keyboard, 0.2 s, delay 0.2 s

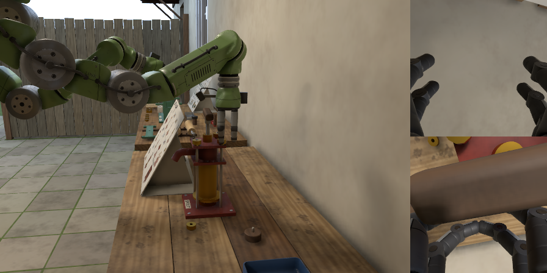R 64 252 937, 0 100 0, 9 0 100, 18, tips 16 -16 145, 18 17 145, -18 4 141, -18 -5 141. L -86 113 1191, 80 41 43, -47 0 88, 102, tips 19 59 146, 18 -59 147, -18 -59 147, -18 58 147. Base. Camera 482, 0 25 97, 100 0 0

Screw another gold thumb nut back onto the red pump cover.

R> a1 s1 e3 x15 index -1 -1 0 ring 0 1 -1
